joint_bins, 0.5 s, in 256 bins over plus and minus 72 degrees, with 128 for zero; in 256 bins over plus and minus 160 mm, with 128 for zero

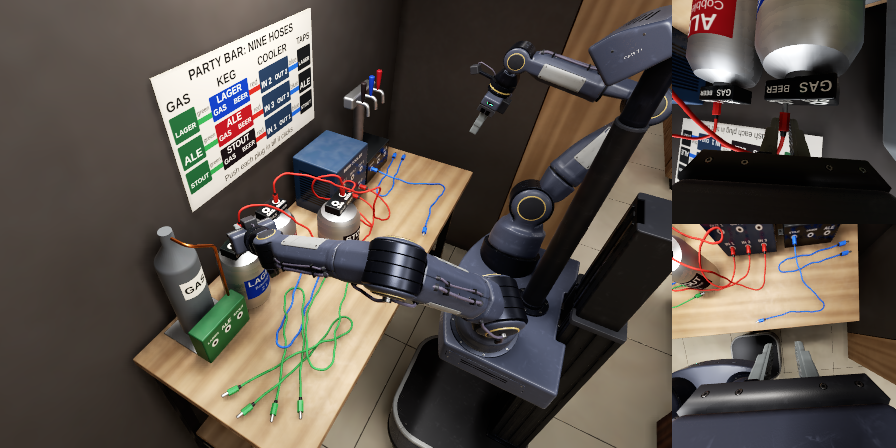R joints -6 -27 -4 107 -22 84 -1, 277 -329 1162, 26 0 -97, -1 -100 0, 31. L joints 32 37 25 81 46 20 86, 698 279 1039, 81 -41 -42, 45 89 0, 14. Torso joints 499. Base. Camera 106 814 1759, 36 -64 -68, -86 -50 1

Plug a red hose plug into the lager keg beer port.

128 128 128 128 128 128 128 71 129 130 129 128 128 127 126 0 128 128 128 128
